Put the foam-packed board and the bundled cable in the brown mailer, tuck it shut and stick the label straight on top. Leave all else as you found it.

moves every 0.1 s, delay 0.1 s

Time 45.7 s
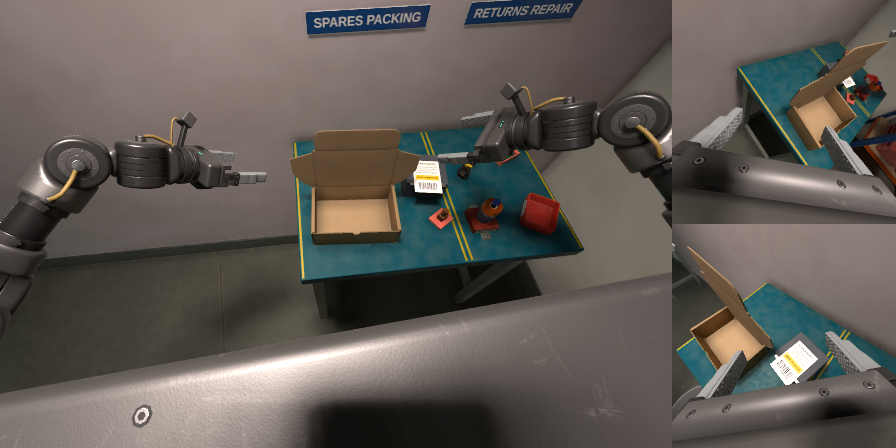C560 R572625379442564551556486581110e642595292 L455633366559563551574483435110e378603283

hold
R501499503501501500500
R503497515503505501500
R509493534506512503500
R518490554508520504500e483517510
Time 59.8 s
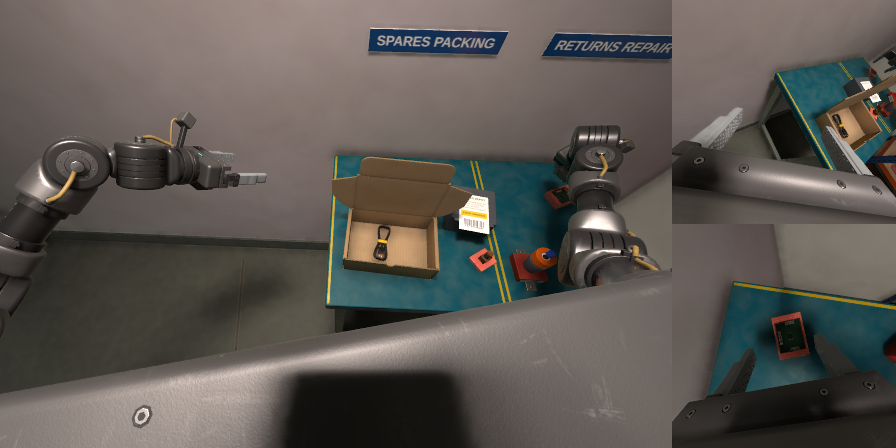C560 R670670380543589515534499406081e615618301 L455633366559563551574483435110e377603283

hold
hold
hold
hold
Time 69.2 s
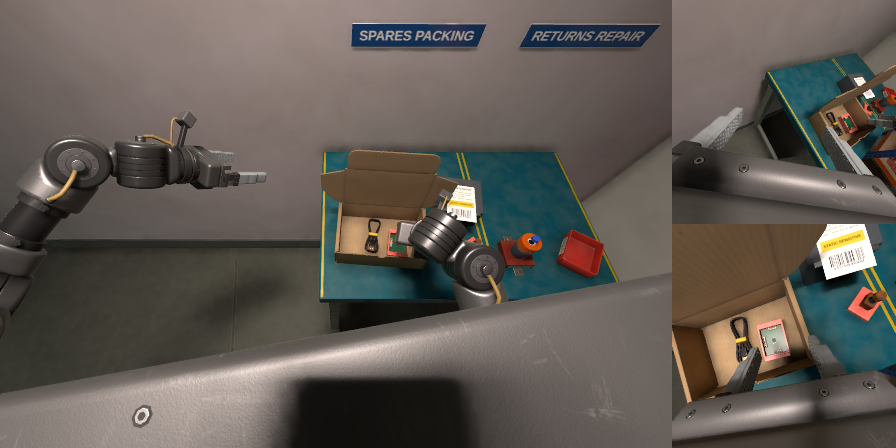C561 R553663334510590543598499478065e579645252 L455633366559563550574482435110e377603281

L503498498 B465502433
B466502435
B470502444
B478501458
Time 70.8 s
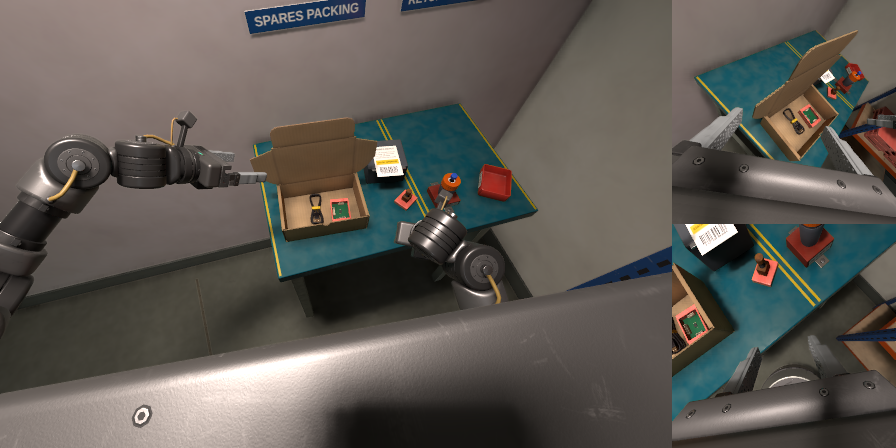C560 R553663335510590543598500478065e579645250 L455633366559563551574483435110e378603283

R489520514503485499500 L498509500502507513460
R487523517504481499500 L496512504502509516460
R488520517504481499500 L495513507502509516460
R488516517504481499500 L492513509503509517460
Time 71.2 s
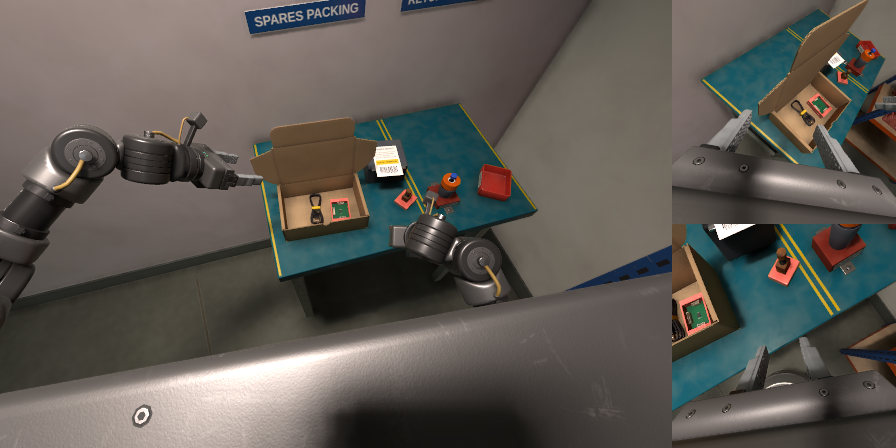C560 R549670340503587549600498497043e587644254 L454637367552571547569497428079e379600287

R488514518504481499500 L490513510503509517472
R489512518503481499500 L488514514502508517500
R492511520503481499500 L487515518502508516500
R491508521503481499500 L485517521502509516500
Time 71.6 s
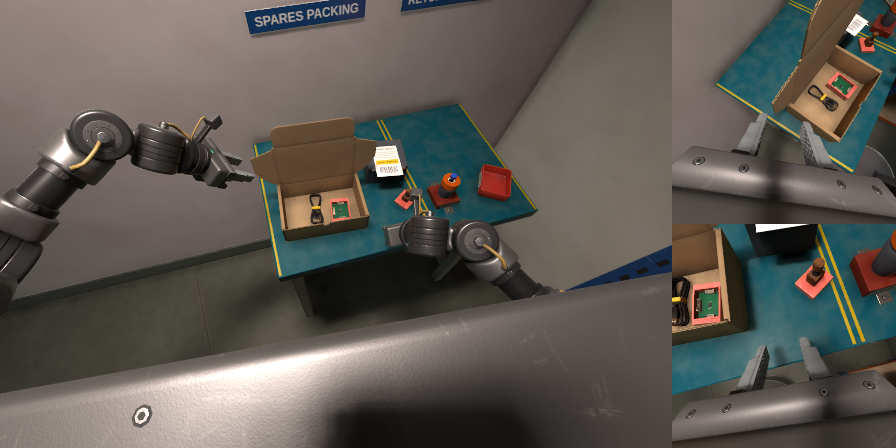C560 R544675348491585552597496523043e606636271 L450642372540580544558515420044e382596294

R493503522504481499500 L485516520503508515500
R492499522504481499500 L490510513502505510500
R493496523504481499500 L496503505
R494494525504481499500
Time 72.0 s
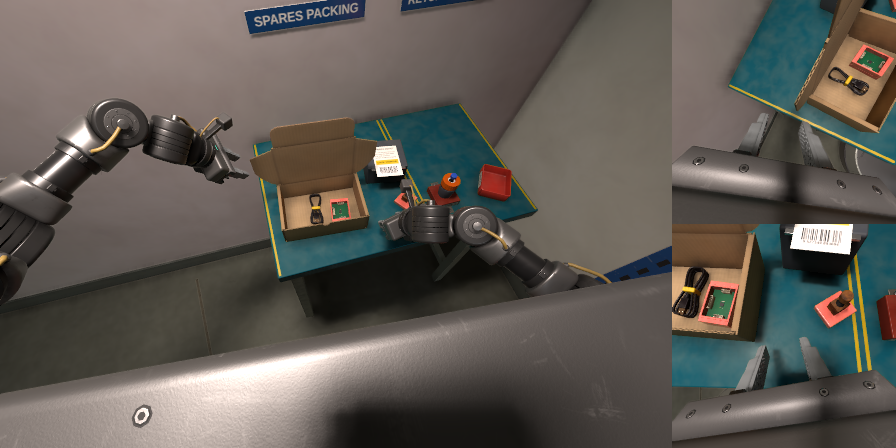C560 R541676357479582553588492548043e612629282 L445648379530585544547527416044e387592300

R494492525504481499500
R495488527504481498500
R496485528504482498500
R497482529504482499500
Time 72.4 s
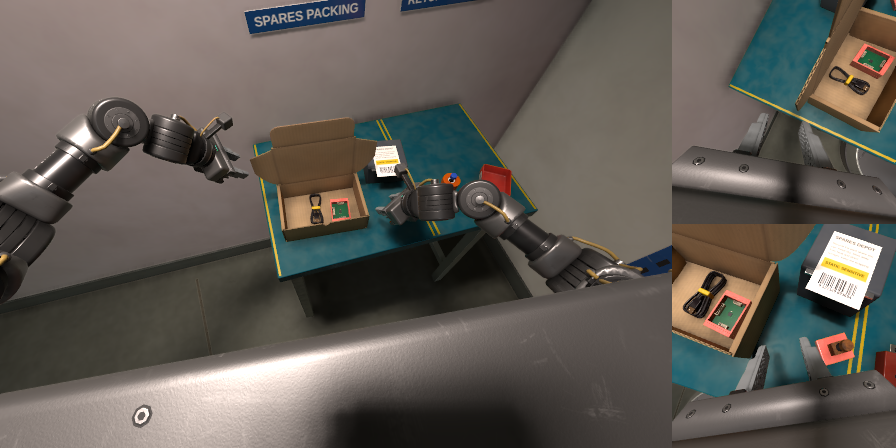C560 R539672368467580550572486569043e614624292 L445648379530585544547527416044e387592300

R498481529504482499500
R499477531504482499500
R499474531504482499500
R500472531504481498500
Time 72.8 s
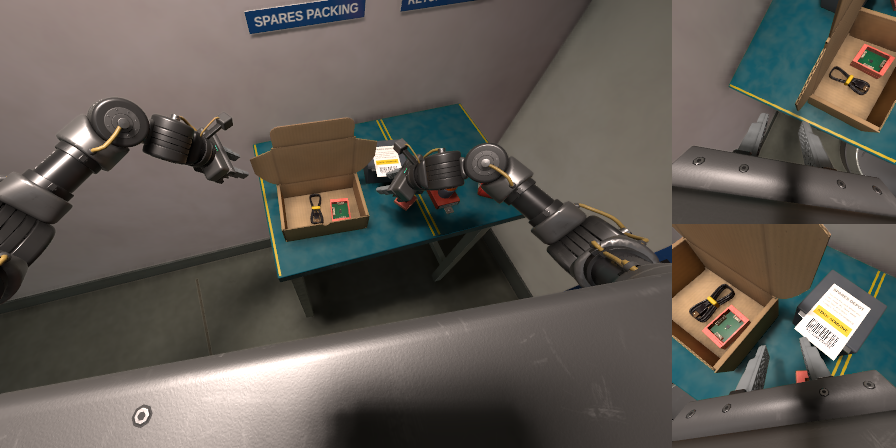C560 R538664380456578545552481583043e614617304 L445648379530585544547527416044e387592300

R500471530504481498500
R501468532503482499500
R502467532503484499500
R501477522502490499500
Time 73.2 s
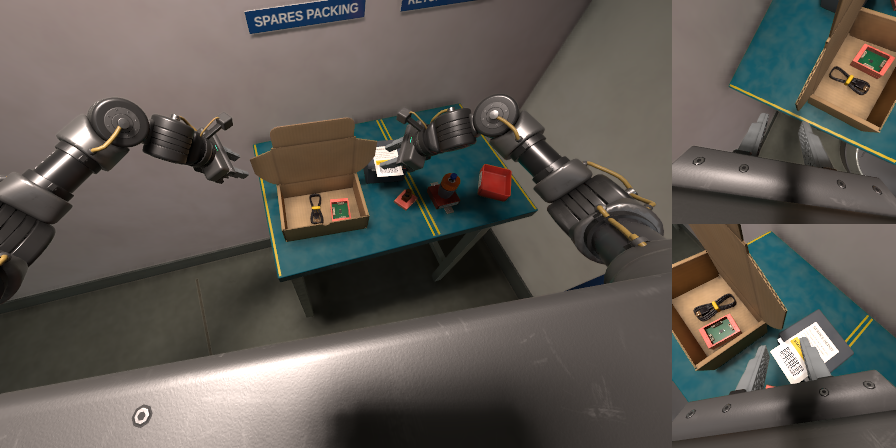C560 R539652393447577536528476593043e612606317 L445648379530585544547527416044e387592300

R500491508
hold
hold
R501500500
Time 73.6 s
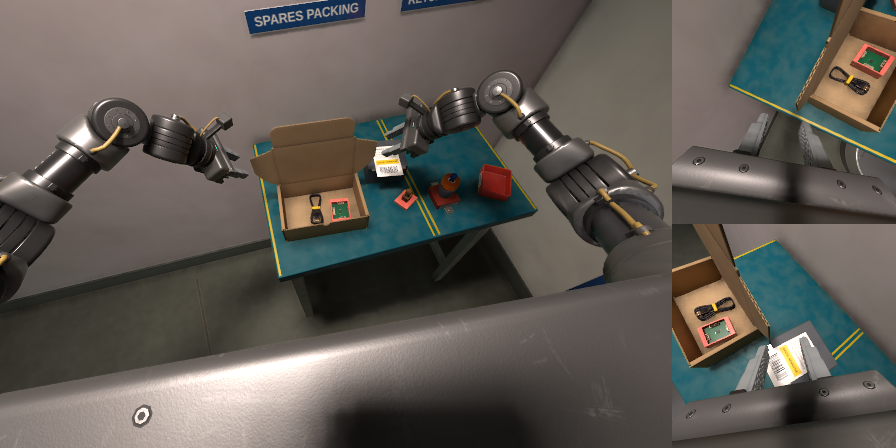C560 R539648397446577534522474594043e610600322 L445648379530585544547527416044e387592300

R495502499500499500500 L505502501
R485506497499496499500 L514506503499500500500
R476509495499494499500 L522509505
R473510495499494499500 L525510506499501500500
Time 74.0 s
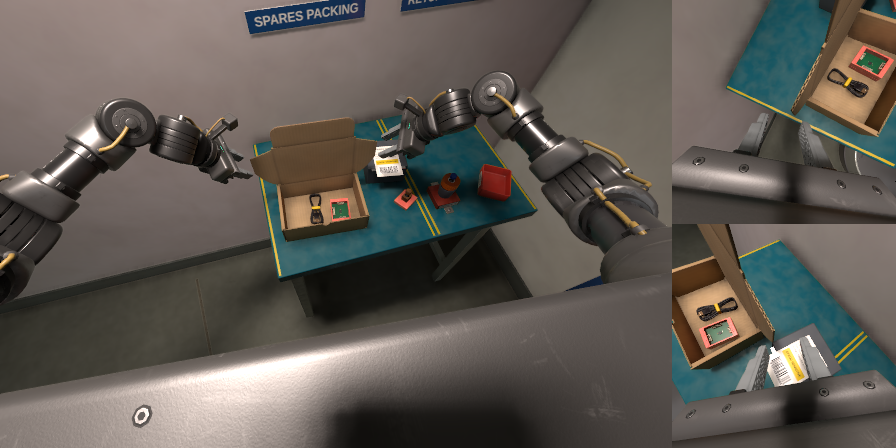C560 R535649396445578531519475595043e608601323 L449649380530585543547526416044e389593301

R480508495500496499460 L520508502499501500460
R491505493500498500460 L511504496499500500460
R499503488500499500460 L505502489500500500460
R502502483500500500460e507509490 L504502484500500500463
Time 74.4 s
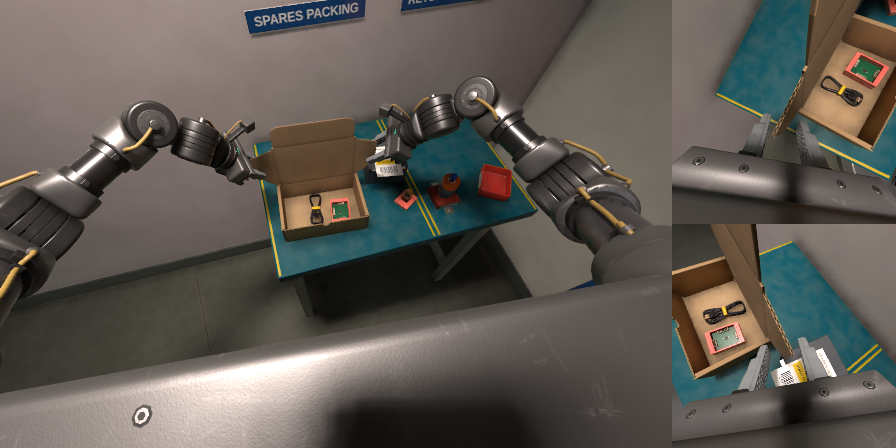C560 R529652393444578528514475596032e603602325 L455652379530586542547525415030e394594304

R502502481 L504503482
R503504482 L504503484
R503503488500504501500 L504504487500496499500
R501502493499510503500 L504503491501489497500
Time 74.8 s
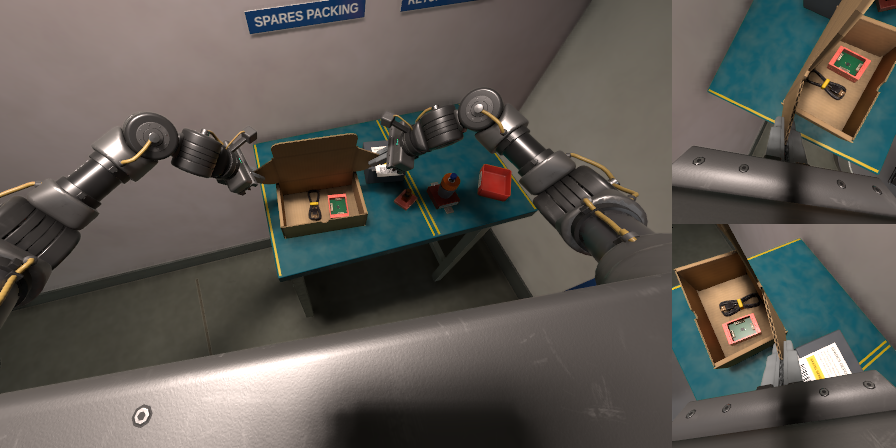C560 R529653386444578528514475596002e606605321 L457653373530586542547525415003e392596301

R499502495499515504500 L504502494501484496500
R498501496500517505500 L504502495501482496500
R497501496500517505500 L505502495501482495500
R497501497499517505500 L505502496502482495500
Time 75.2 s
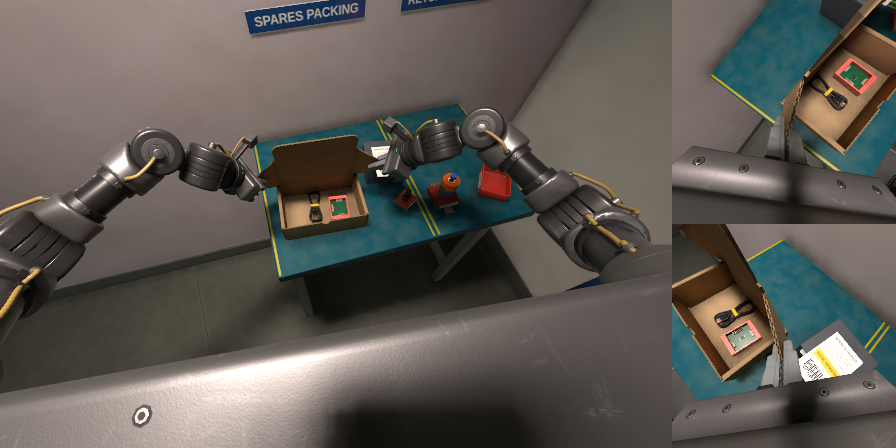C560 R529654384447575539534477591002e609610315 L459654371525584549566523428002e392601298

R497502498499517505500 L506503497502482496500
R497502498500517505500 L506503497502482496500e511516494
R496502497500517505500 L507502497502482495500
R496501497500516505500 L507502497502482495500
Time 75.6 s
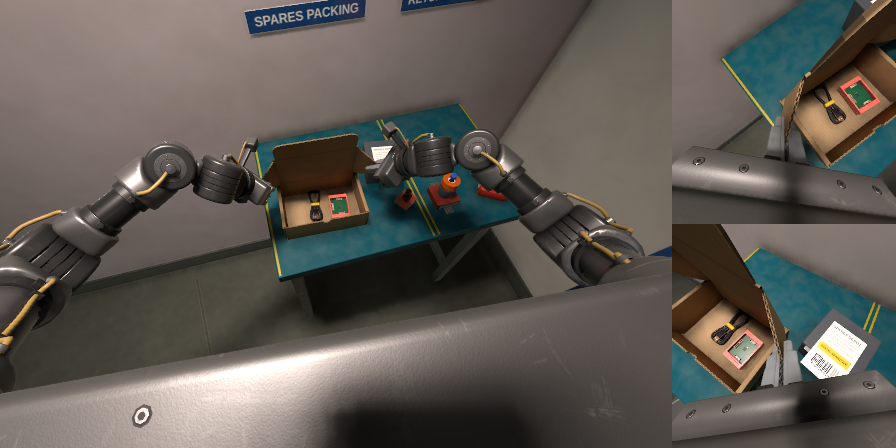C560 R528655383452572550556481580002e609616308 L461655369516581556583519448002e395606296

R495501498500516505500 L507502498502482495500
R495502498500516505500e489518484 L507502498503482496500
R495502498501516505500 L507502499503483496500
R495502498501517505500 L508503499503483495500
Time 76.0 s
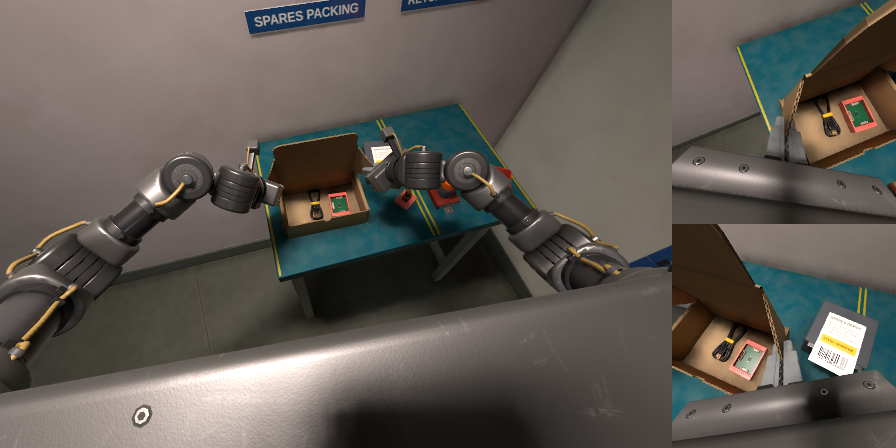C560 R526655382460569561574486565002e606622303 L464655368506579561595515472002e401612294

R494501498500517506500 L508502499503482495500
R494501499500516506500 L508502499503482495500
R494501499501516506500 L508502500503483495500
R494501500501516506500 L508502501504483495500
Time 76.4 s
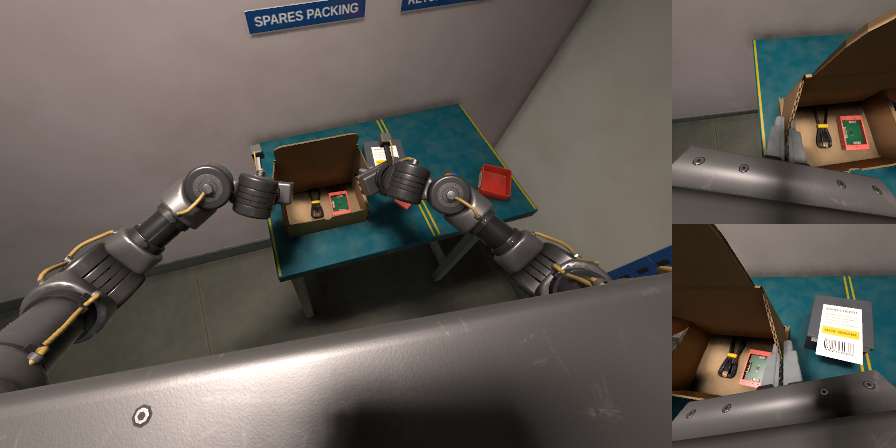C560 R523656381470566569588492546002e601628297 L467656368496576565600508497002e409617293

R493501500501516506500 L508502502504482495500
R493501500501516506500 L508502502504482495500
R494503498503513507500 L509503501507486496500
R497506496508509507500 L508506498511491499500
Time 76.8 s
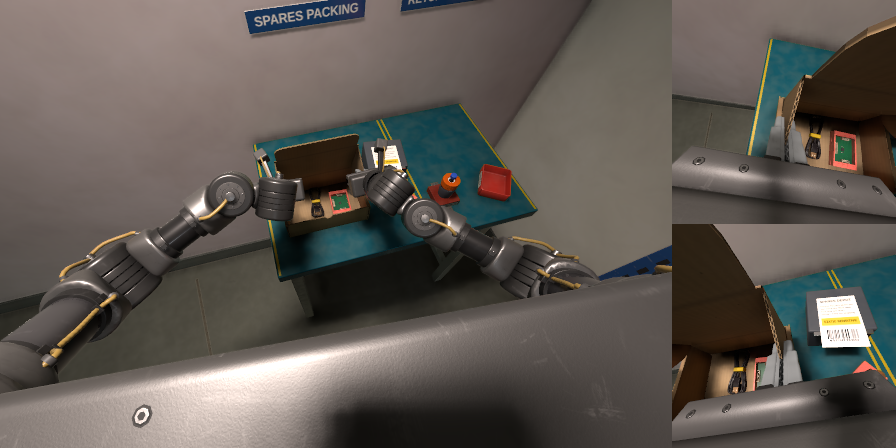C560 R521657381481562576597499525002e596630297 L470657368484573566597501522002e414619294

R499509494513505506500 L506509495515496501500
R500510493515501504500 L503511494516499503500
R501510494516498502500 L501511494516502505520
R502510495516496501500 L499512494515505507500
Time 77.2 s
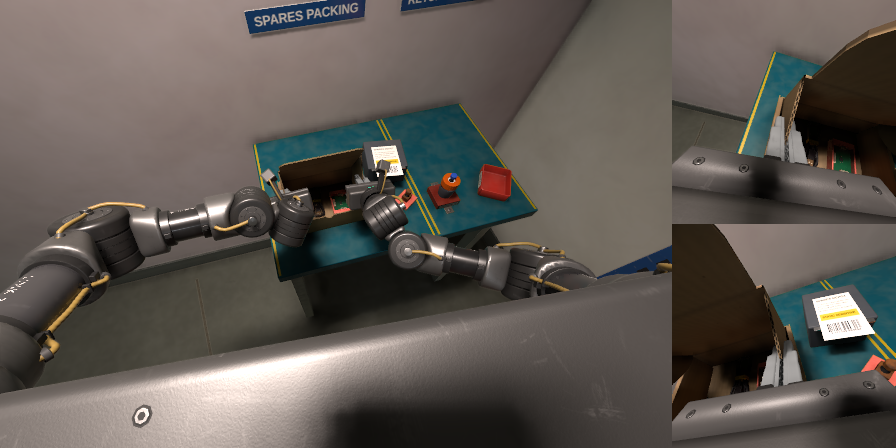C560 R521660379482545587598503519002e595630297 L472660366478559578596497529002e413606305

R503508496512496500500 L498509496512505506500
R502505498507498499500
L499501500
hold
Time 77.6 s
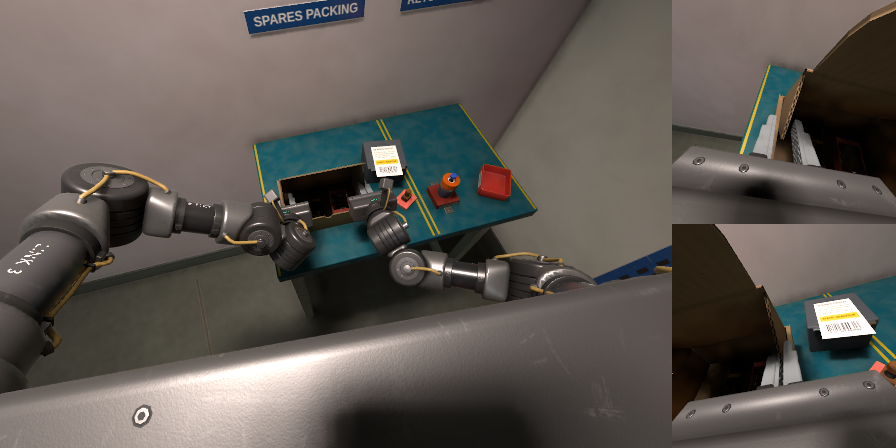C560 R521663378478533592597500523002e596632293 L471663365479546586597500524022e419594315

hold
hold
hold
L504491484500500500497
